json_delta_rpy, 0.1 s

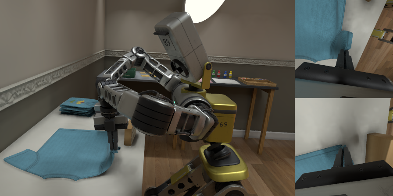R 391 -76 811, -15 0 -99, -99 2 15, 5. L 341 195 854, -11 0 -99, -99 1 11, 3. Base. Camera 245 977 1255, -1 -96 -27, -100 0 6

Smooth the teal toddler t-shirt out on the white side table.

{"right": {"position": {"x": 2.6, "y": -0.4, "z": 1.6}, "rotation": {"roll": 0.1, "pitch": 1.0, "yaw": 0.0}, "grip": 0.06}, "left": {"position": {"x": 9.6, "y": -0.1, "z": 5.0}, "rotation": {"roll": 0.0, "pitch": 0.7, "yaw": 0.0}, "grip": 0.01}}
